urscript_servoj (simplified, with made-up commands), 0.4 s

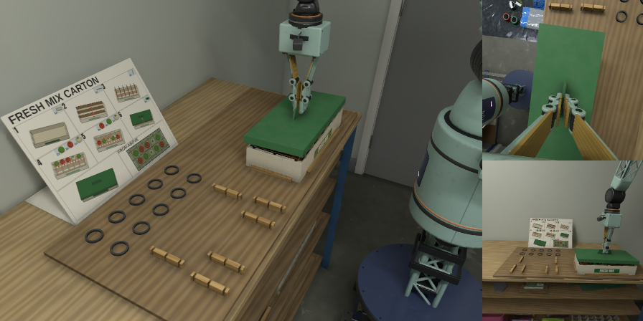R joints -17 23 133 5 26 -77, 517 167 150, -4 3 -100, 100 0 -4, 5. Torso joints 147. Base. Camera 161 1184 695, 39 -72 -58, -88 -48 1
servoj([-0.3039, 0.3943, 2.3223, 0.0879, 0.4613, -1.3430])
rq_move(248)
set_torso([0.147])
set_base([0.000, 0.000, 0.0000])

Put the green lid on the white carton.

servoj([-0.3189, 0.4105, 2.3442, 0.0641, 0.4088, -1.3081])
rq_move(255)
